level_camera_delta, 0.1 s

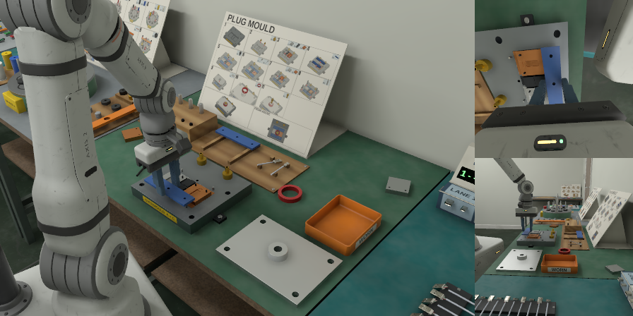R -181 668 884, 1 100 0, -70 0 -72, 32. Camera 729, -2 56 83, 100 4 0

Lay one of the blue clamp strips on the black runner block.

R500503500500500500468
